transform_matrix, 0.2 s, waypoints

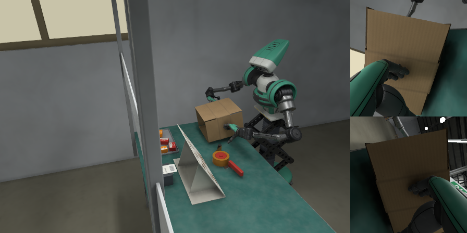R 465 -123 102, 44 52 -74, -28 86 44, 96, tips 15 -12 123, 21 101 126, 4 102 126, -12 104 122, -28 104 102. L 463 260 96, 46 -48 -74, 23 87 -43, 96, tips 15 12 123, 21 -101 126, 4 -102 126, -12 -105 122, -28 -104 102. Base. Camera 1067 1690 1021, -14 -88 -45, -98 18 -5
right matrix: -0.855 -0.279 0.438 0.465 -0.014 0.856 0.517 -0.123 -0.519 0.435 -0.736 0.102; gripper: 0.096; thumb: 0.015 -0.012 0.123; index: 0.021 0.101 0.126; middle: 0.004 0.102 0.126; ring: -0.012 0.104 0.122; little: -0.028 0.104 0.102
left matrix: -0.858 0.231 0.459 0.463 -0.024 0.875 -0.484 0.260 -0.514 -0.426 -0.745 0.096; gripper: 0.096; thumb: 0.015 0.012 0.123; index: 0.021 -0.101 0.126; middle: 0.004 -0.102 0.126; ring: -0.012 -0.105 0.122; little: -0.028 -0.104 0.102
base: 0.000 0.000 0.000

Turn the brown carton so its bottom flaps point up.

right matrix: -0.940 -0.196 0.280 0.466 -0.026 0.858 0.513 -0.119 -0.340 0.475 -0.811 0.128; index: 0.022 0.109 0.123; middle: 0.004 0.109 0.125; ring: -0.012 0.109 0.121
left matrix: -0.941 0.135 0.312 0.462 -0.036 0.874 -0.485 0.258 -0.338 -0.468 -0.817 0.123; index: 0.020 -0.109 0.123; middle: 0.004 -0.109 0.125; ring: -0.013 -0.108 0.121; little: -0.028 -0.105 0.102
